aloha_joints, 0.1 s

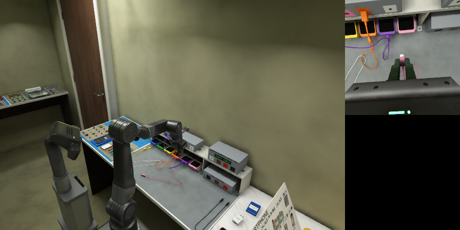R joints -12 15 87 -4 62 14, 537 23 199, 29 0 -96, 0 -100 0, 11. Torso joints 324. Base. Camera -330 -733 1013, 65 63 -43, 70 -72 1
[-0.212, 0.266, 1.513, -0.067, 1.079, 0.236, 0.10, 0.324, 0.000, 0.000, 0.000]

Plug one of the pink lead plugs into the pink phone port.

[-0.170, 0.362, 1.559, -0.061, 0.931, 0.201, 0.00, 0.324, 0.000, 0.000, 0.000]
